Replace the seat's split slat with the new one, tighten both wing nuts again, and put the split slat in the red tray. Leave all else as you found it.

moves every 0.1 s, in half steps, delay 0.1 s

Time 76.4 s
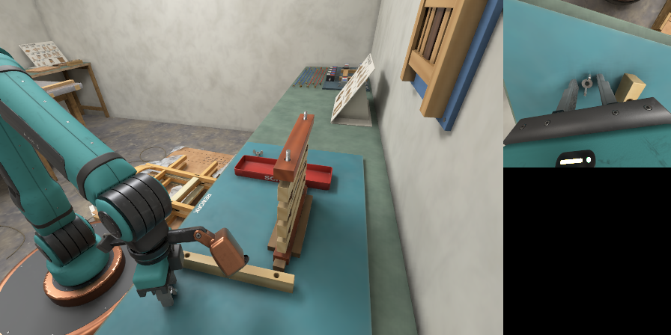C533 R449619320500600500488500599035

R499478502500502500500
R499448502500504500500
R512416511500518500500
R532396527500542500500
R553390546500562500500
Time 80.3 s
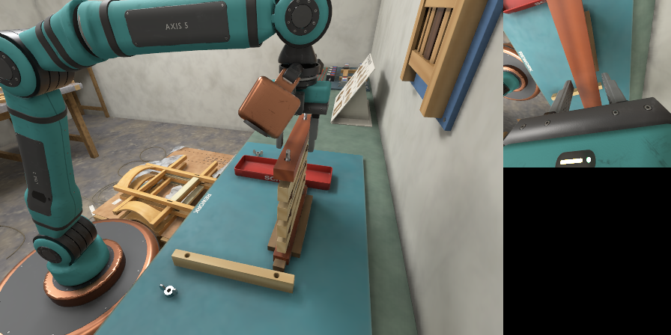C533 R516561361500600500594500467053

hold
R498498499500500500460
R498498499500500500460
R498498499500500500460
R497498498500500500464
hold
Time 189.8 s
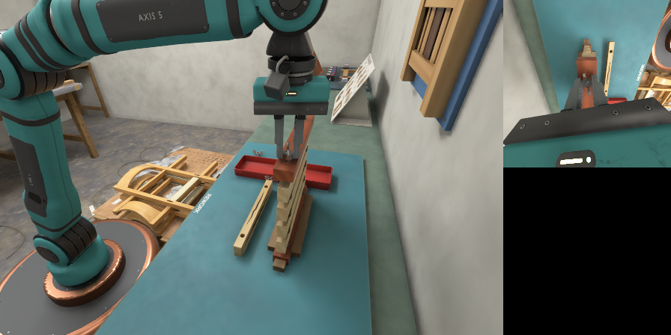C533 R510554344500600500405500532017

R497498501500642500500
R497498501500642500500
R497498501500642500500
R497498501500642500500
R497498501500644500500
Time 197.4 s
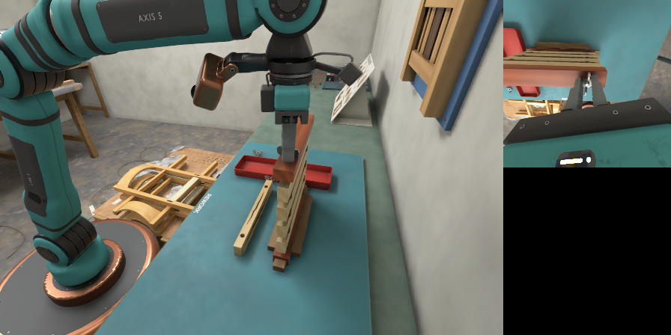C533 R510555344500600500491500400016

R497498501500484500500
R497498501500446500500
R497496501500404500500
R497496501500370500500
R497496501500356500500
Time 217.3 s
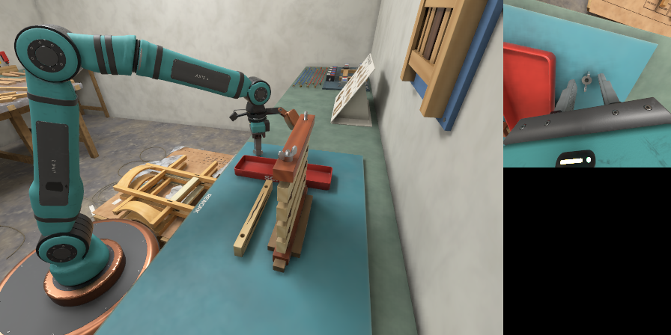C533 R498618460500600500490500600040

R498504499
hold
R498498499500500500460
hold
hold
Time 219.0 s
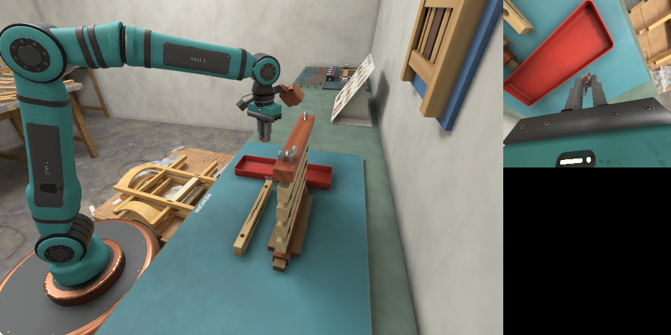C533 R505593440500600500421500562016

R536394391500384500500
R536394391500382500500
R536394391500382500500
R536392391500382500500
R535394393497384501500
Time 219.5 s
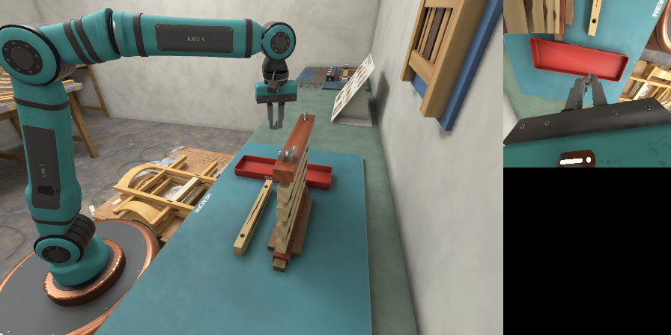C533 R513573419500600501401500486016

R533400399497390501500
R530408407497398501500
R527418419499412502500
R522430433500426500500
R517446446500442500500
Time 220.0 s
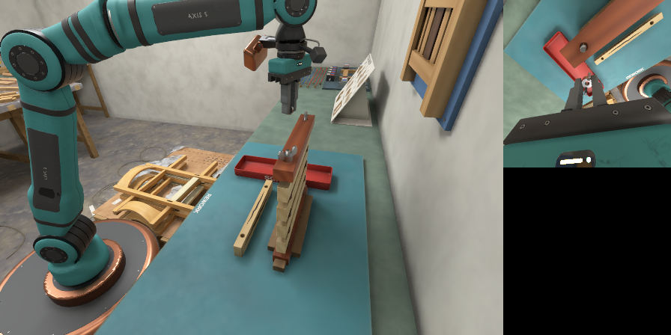C533 R520553399500600501438500422016

R512458462498458499500
R505472475498472499500
R503484485
R500492493
hold
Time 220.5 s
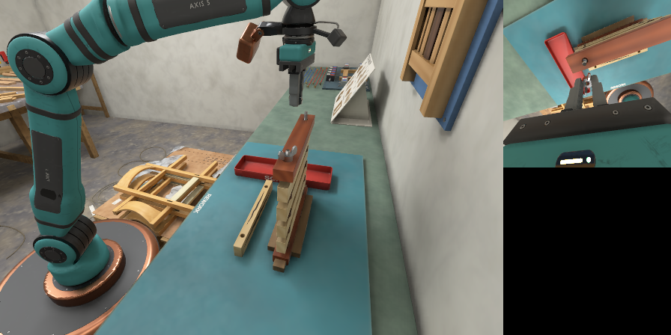C533 R521548394500600500455500411016

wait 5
R496496499500498500500
R499496497
R514500490
R530504482
R536506479
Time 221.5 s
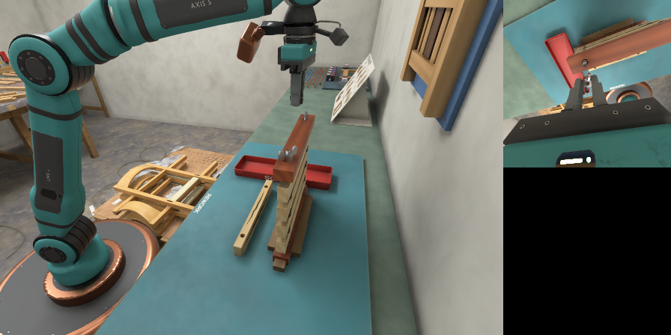C533 R523548393500600500456500410016

R530504482
R515504489
R505504493
R499510497
R497516498
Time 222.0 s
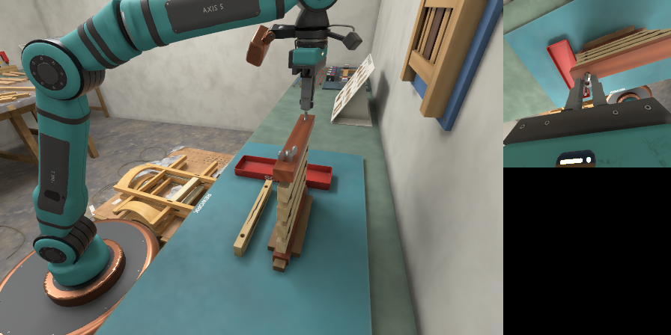C533 R528550391500600500456500410016

R498514499
hold
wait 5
R497498498
hold
hold
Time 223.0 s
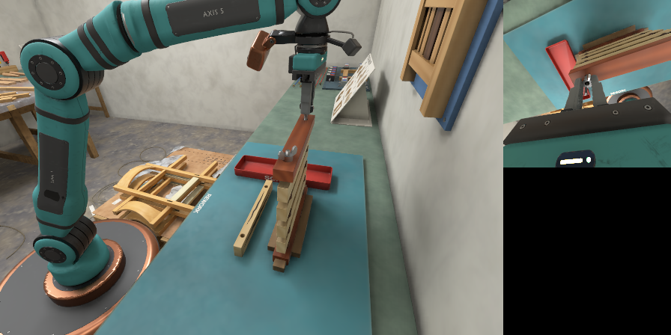C533 R528552391500600500456500410016

hold
R497500498
R497506498
R497510498
R496510499500508500500
R498506499500546500500
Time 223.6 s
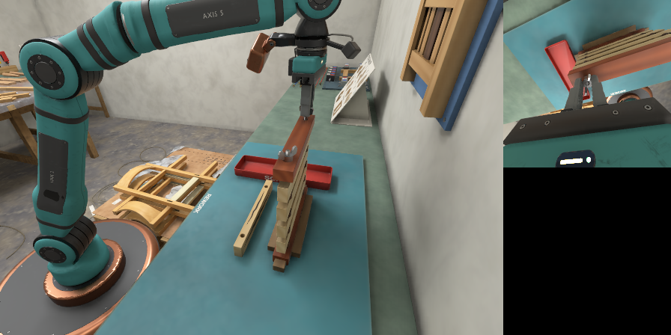C533 R528553390500600500456500410016

R498502499500588500500
R498498499500624500500
R497498498501640498500
R497498498501644498500
R498498499499646497500
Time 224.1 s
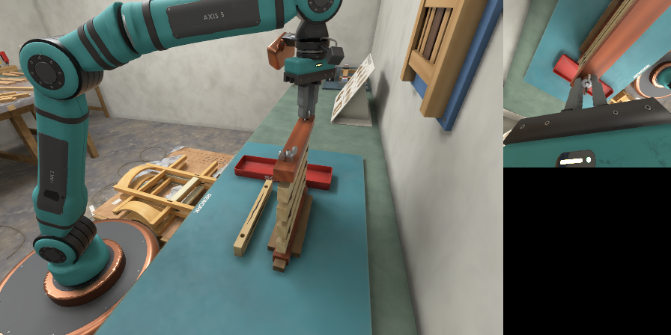C533 R527554390499600500406500466016

R498498499500646500500
R498498499500646500500
R498498499498646499500
R497498501498646499500
R496498499498646499500
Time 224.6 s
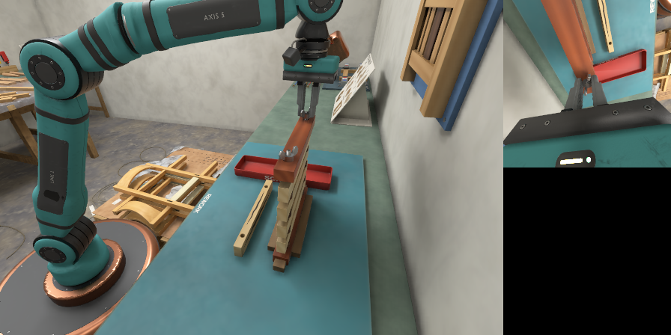C533 R528554390499600500415499553016

R497498501498646499500
R498498499498646499500
R498498499498648499500
R498498499498648499500
R497498498498648499500
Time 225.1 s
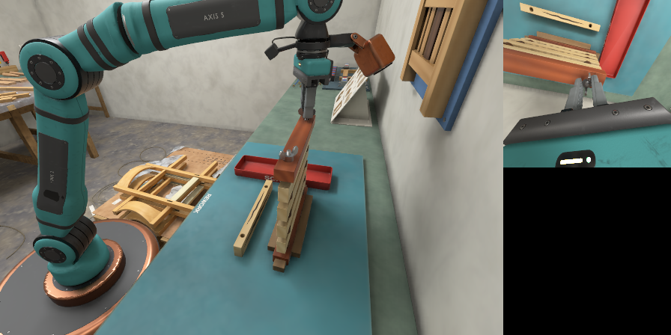C533 R528554391499600500510500600016

R497498498498646499500
R497498498498646499500
R497498498498646499500
R497498498500646500500
R497498498500646500500
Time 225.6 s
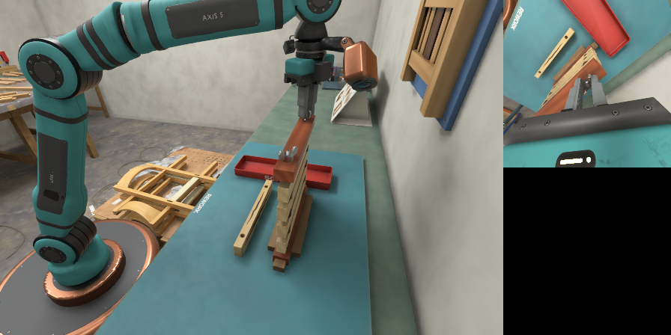C533 R527554391500600500584500554016

R499498497500646500500
R498498496500648500500
R498498496500648500500
R497498498500648500500
R497498498500646500500
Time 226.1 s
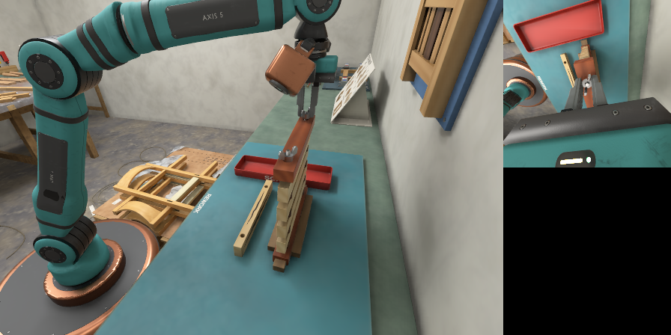C533 R528554391500600500590500457016

R497498498500646500500
R498498496500638500500
R498498496500602500500
hold
R497498498500524500500
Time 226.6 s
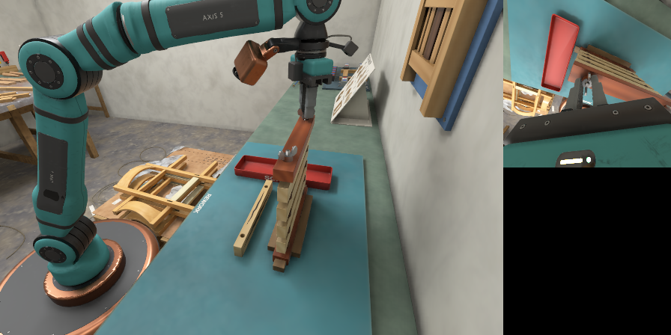C533 R528554391500600500520500402016

hold
hold
hold
hold
R497498498500494500534
R497498498500482500500
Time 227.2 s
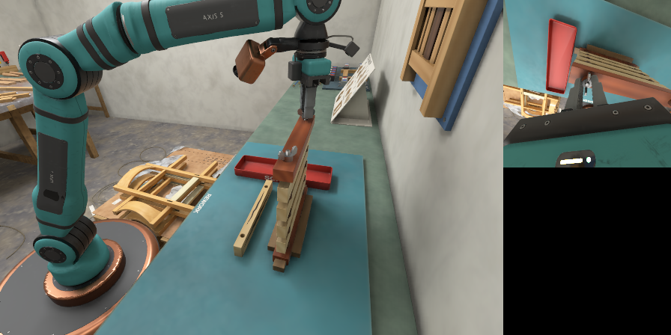C533 R528554391500600500517500401016

R497498498500444500500
R498496499500404500500
R498496499500372500500
R498496499500356500500
R496498499500352500500
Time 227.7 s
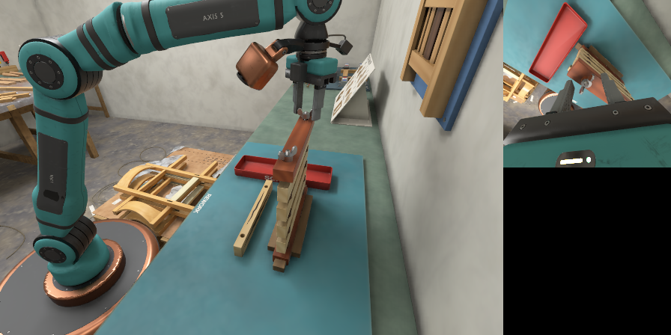C533 R528555390500600500571500429050

R496496499500350500500
R496496499500350500500
R498496499501350498500
R498498499501350498500
R498498499499350497500
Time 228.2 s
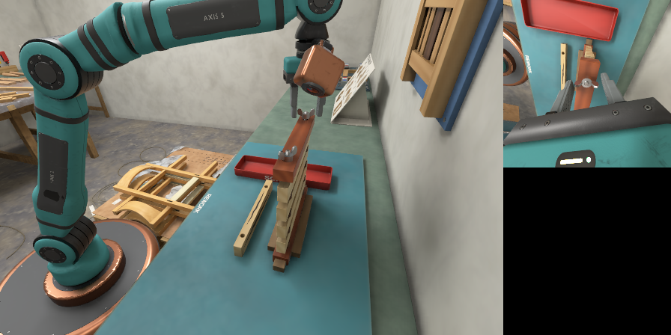C533 R528554391499600500599501514050

R497496498499350497500
R496496499499348497500
R497496498500350500500
R497498498500350500500
R498498499500350500500
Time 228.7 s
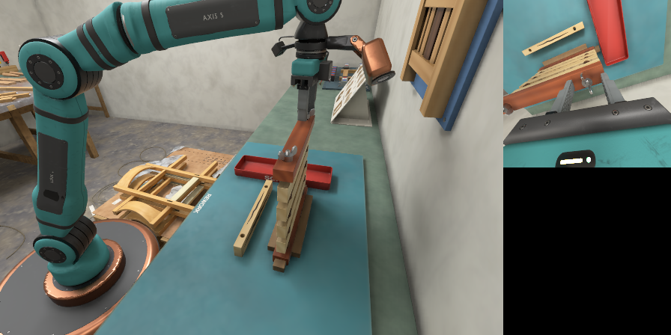C533 R527554391500600500538500593050

R498496499501350498500
R496496499501350498500
R497496498500350500500
R497498498500350500500
R498498499502350501500
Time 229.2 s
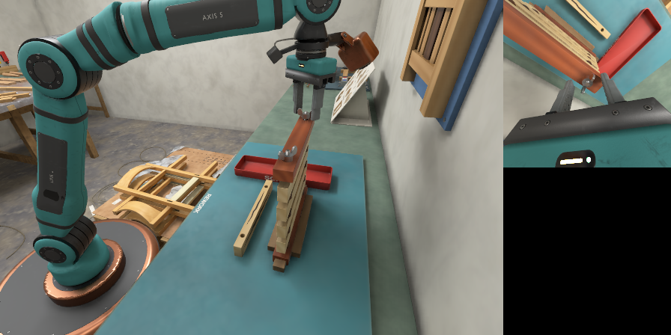C533 R527554390500600499440501580050

R498498499502350501500
R497496498502348501500
R497496498500348500500
R496496499500350500500
R497498501500350500500
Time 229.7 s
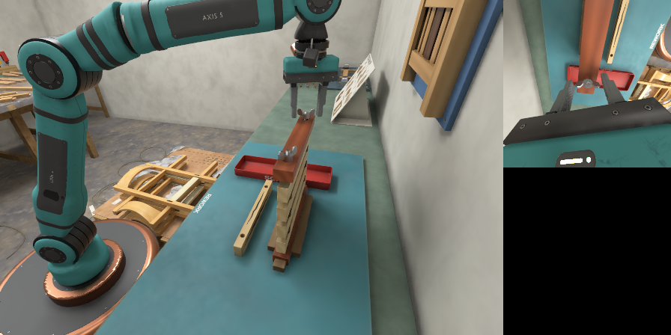C533 R527554390500600500402500478050

R497498501500350500500
R498498499499350502500
R498496499499356502500
R498496499499390502500
R498498499500430500460
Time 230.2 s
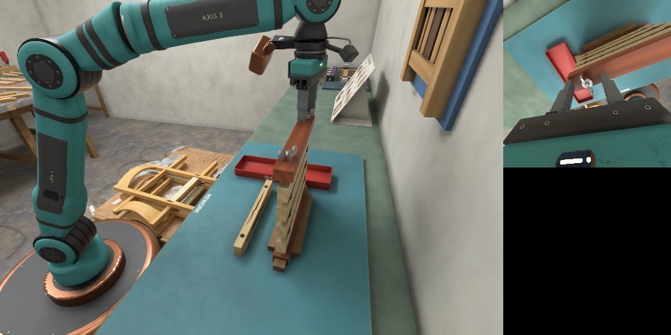C533 R528554391500600500464500407050

R497498498500466500460
R497496498500492500460
R496496499500538500473
R497496498500584500500
R497496498500620500500
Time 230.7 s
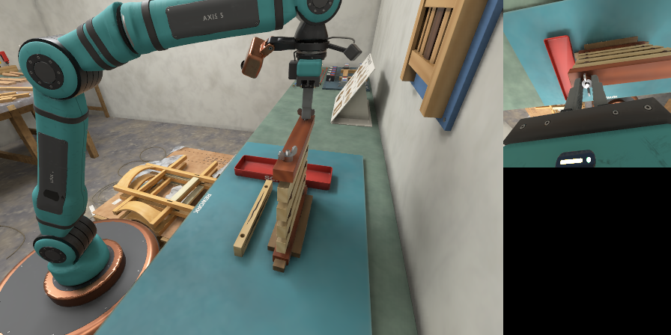C533 R528555391500600500469500405017

R497496498500636500500
R497496498500642500500
R497496501500644500500
R497496501500644500500
R497496501500642500500
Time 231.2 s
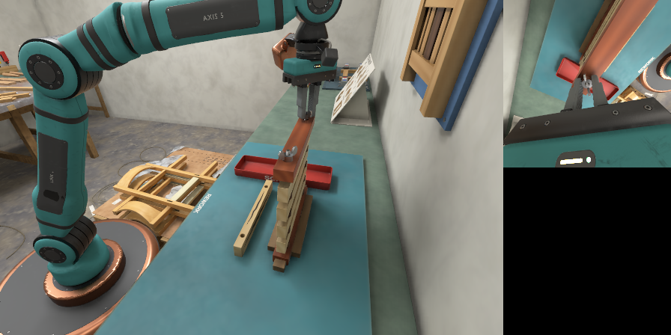C533 R528555390500600500405500468017

R497496501500642500500
R497496501500642500500
R497496501501644498500
R497496501501644498500
R497496501499642497500
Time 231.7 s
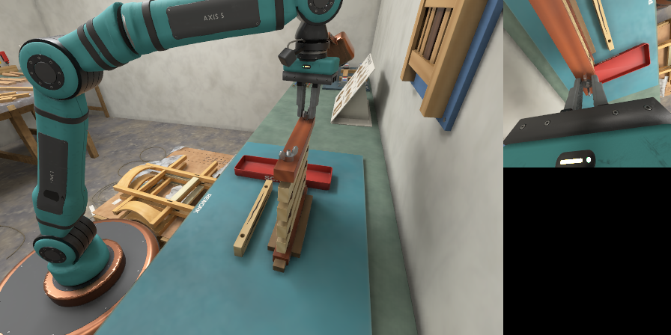C533 R527555390499600500428499569017

R497496501498642499500
R498496499498642499500
R498496499498644499500
R498496499498644499500
R498496499498642499500
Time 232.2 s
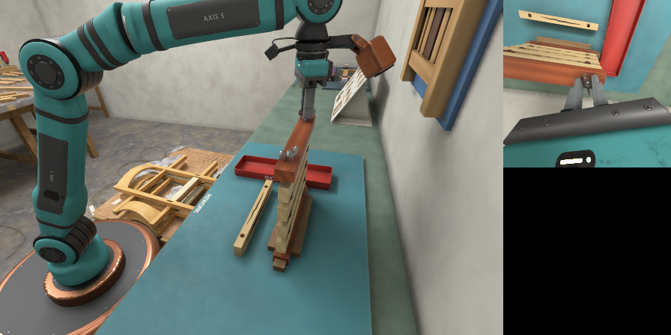C533 R527555391499600500517500599017

R498496499498642499500
R498496499498642499500
R497496498498644499500
R497496498498644499500
R497496498498644499500
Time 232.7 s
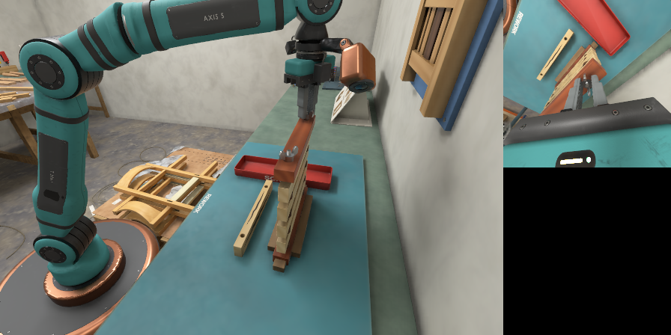C533 R528555391499600500587500549017

R498496496500642500500
R498496496500642500500
R498496496500642500500
R498498496500644500500
R497498498500644500500
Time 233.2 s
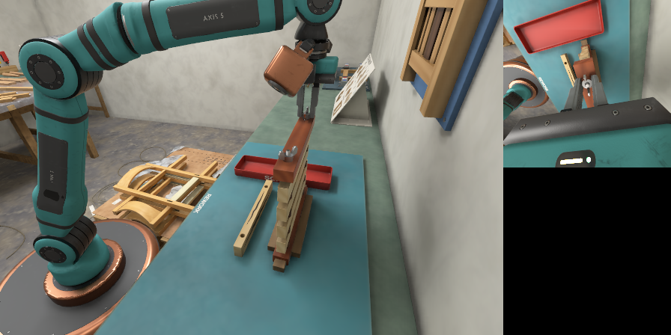C533 R528555391500600500584500446017

R497498498500642500500
R497498498500636500500
R498496496500598500500
R498496496500556500500
R497496498500522500500
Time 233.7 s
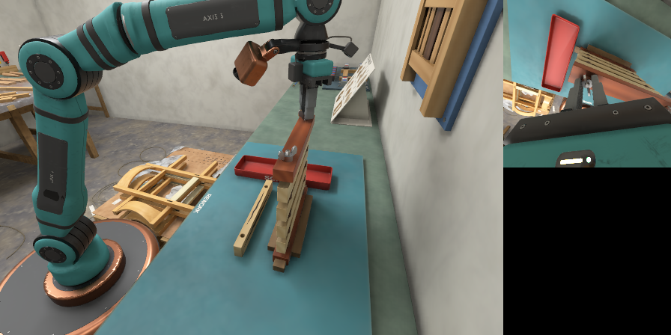C533 R528555391500600500520500402017

hold
R495496497
hold
R497496498500498500533
R497496498500494500500
R497496498500468500500
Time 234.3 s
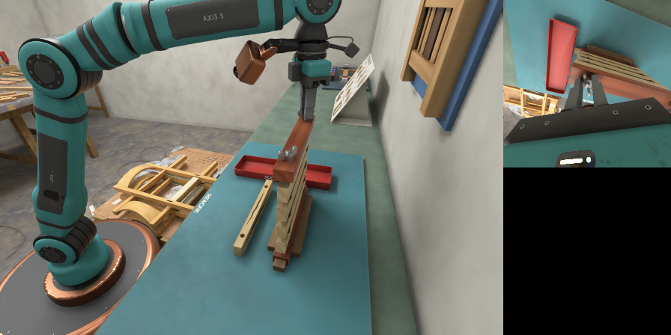C533 R528555391500600500517500401019

R497498498500428500500
R498498499500392500500
R498498499500370500500
R498498499500362500500
R496498499500360500500
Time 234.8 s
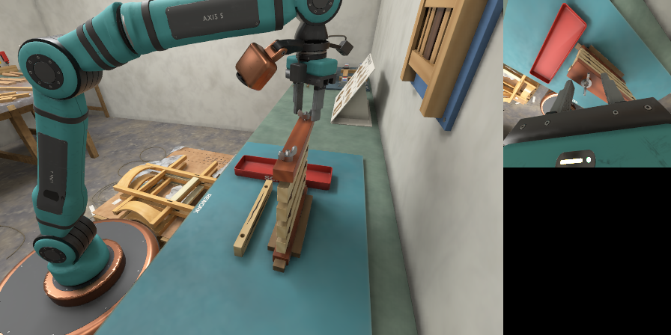C533 R528555390500600500568500427050

R496496499498360499500
R496496499499360497500
R498496499499360497500
R498496499500360500500
R498498499500360500500
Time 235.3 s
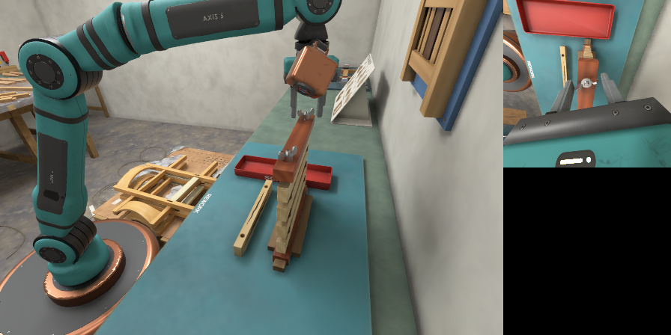C533 R527555391500600500600500505050

R497498498500360500500
R496496499501360498500
R496496499501360498500
R496496499501360498500
R498498499501360498500
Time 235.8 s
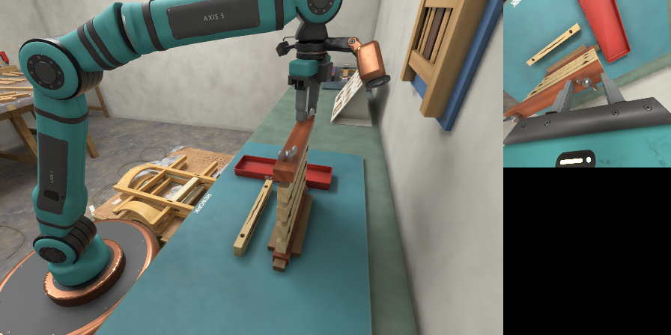C533 R527555391500600500544500590050

R498496499501360498500
R498496499500360500500
R497496498500380500500
R497498498500416500500
R497498498500452500460
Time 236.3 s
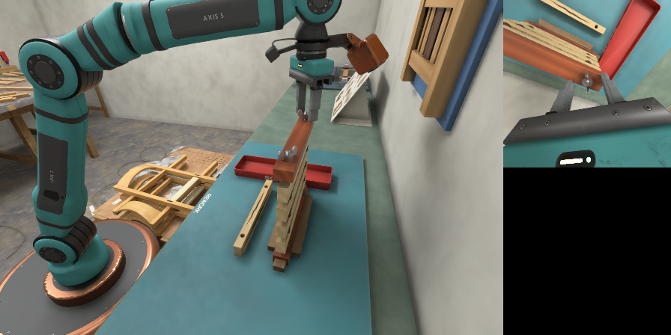C533 R528555391500600500456500590050

R497498498500478500460
R498496499500514500460
R498496499501562498479
R498496499501606498500
R497498498501632498500
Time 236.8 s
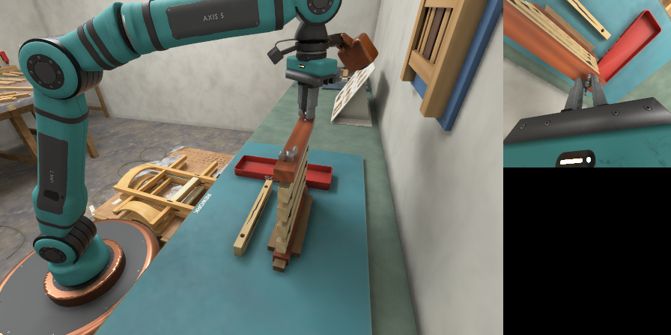C533 R528555390500600499452500588016

R496498499500642500500
R496498499500644500500
R497496498500644500500
R498496499500644500500
R498496499500644500500
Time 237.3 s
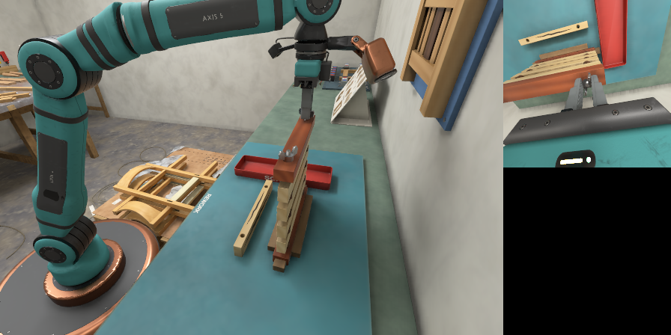C533 R527555391500600500542500591016

R497498498500644500500
R497498498500646500500
R497498498500646500500
R497496498500646500500
R497496498500644500500
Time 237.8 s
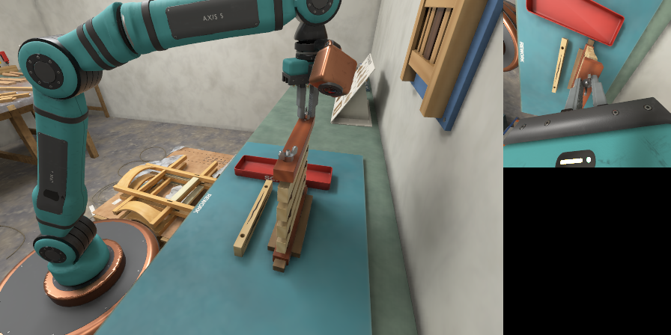C533 R527555391500600500600500504016

R497496498500644500500
R497496498500644500500
R498496496500644500500
R498496496500644500500
R498496496500620500500
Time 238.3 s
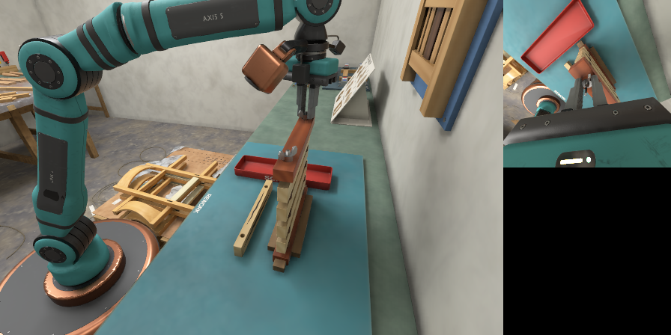C533 R527555391500600500558500418016

R497496498500578500500
R497496498500538500500
hold
hold
hold
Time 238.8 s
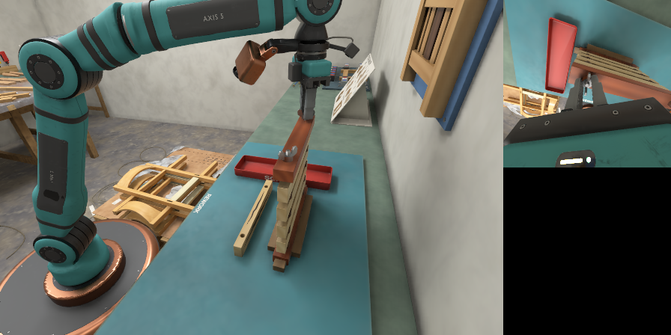C533 R527555391500600500517500401016

R497496498500496500534
R497496498500484500500
R498496499501446498500
R498498499501404498500
R498498499500370500500
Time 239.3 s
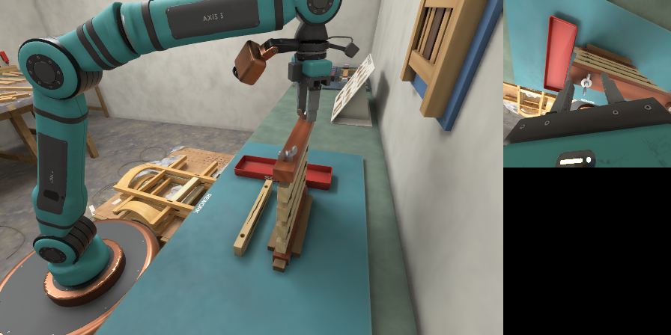C533 R527555390500600500525500403050

R497498498500356500500
R497498501498350499500
R497496501500350500500
R497496501498350499500
R497496498500350500500
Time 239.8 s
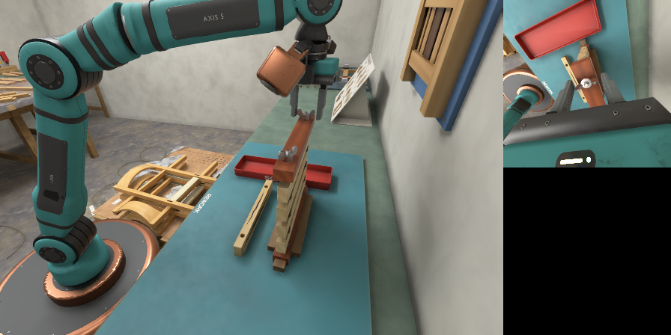C533 R528555391500600500593500464050

R497498498501350498500
R497496498501350498500
R497496498501350498500
R498496499501350498500
R498498499501350498500
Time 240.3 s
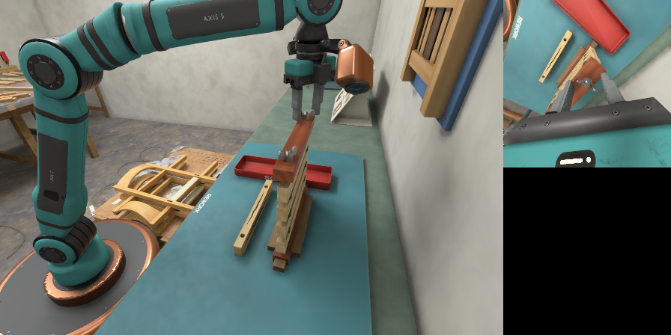C533 R527555390499600500579500561050

R498498499501350498500
R496498499501350498500
R496496499501348498500
R496496499500348500500
R498496499500350500500
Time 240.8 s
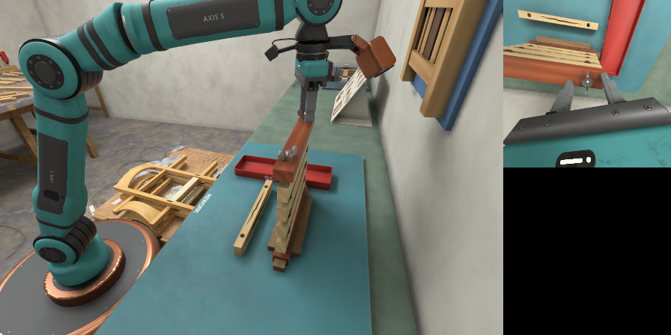C533 R527555391500600500487500599050

R498498499500350500500
R498498499500350500500
R497496498500350500500
R497496498502350501500
R497496498502350501500
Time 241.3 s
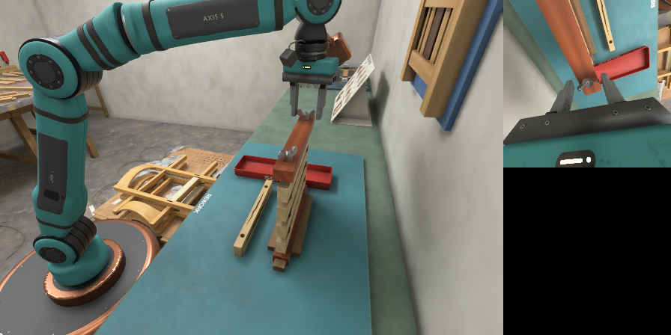C533 R528555391500600499405500530050

R497498498502350501500
R498498499500350500500
R497498501500350500500
R497496501500350500500
R498496499500356500500
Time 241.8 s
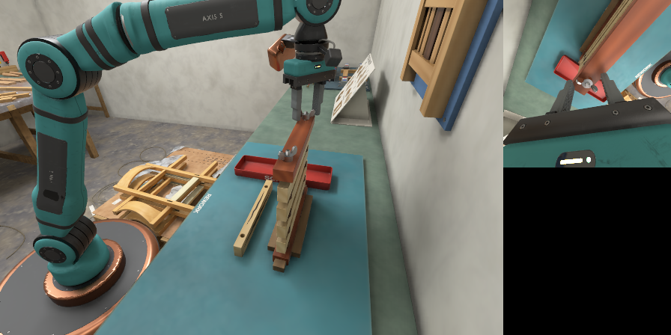C533 R528555390500600500419500441050

R497496498500390500500
R497498498499430502460
R497498498499466502460
R497498501499492502460
R498496499500538500477
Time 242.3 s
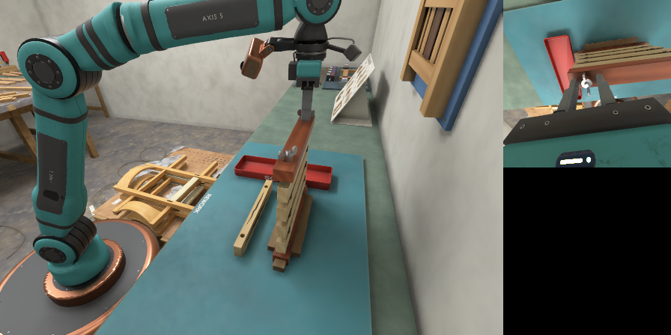C533 R527555390500600500477500403023

R497496498500584500500
R497496498500620500500
R497496498500636500500
R497496498500642500500
R497496498500642500500
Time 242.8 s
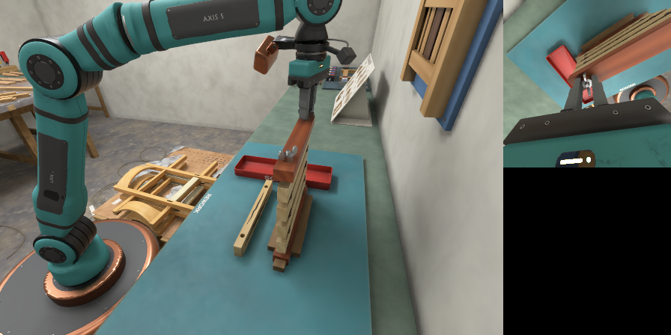C533 R528555390500600500425500434017

R497496501500642500500
R497496501500642500500
R497496501498644499500
R497496501498644499500
R497498501498644499500
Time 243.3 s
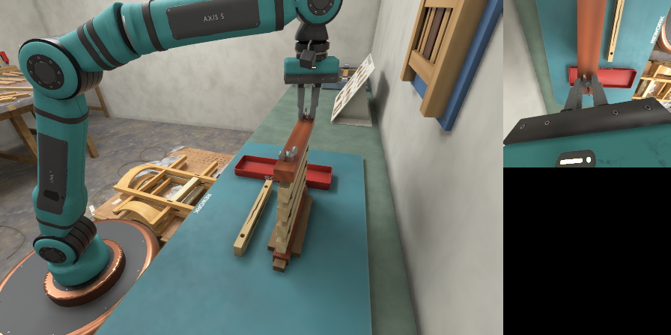C533 R528555390499600500401499517017

R498498499501642498500
R498498499499642497500
R498498499499642497500
R498498499498644499500
R498496499498644499500
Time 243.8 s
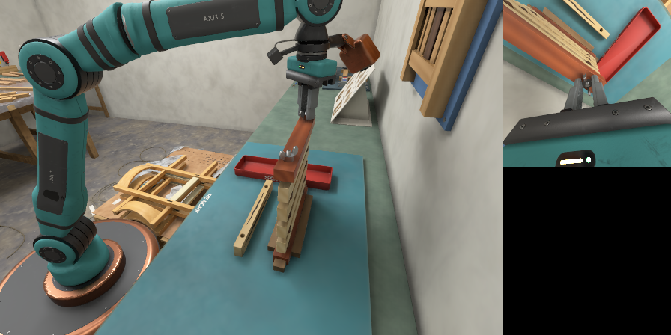C533 R527555390499600500459500591017

R498498499498642499500
R498498499498642499500
R497498498498642499500
R497498498500644500500
R497498498500644500500
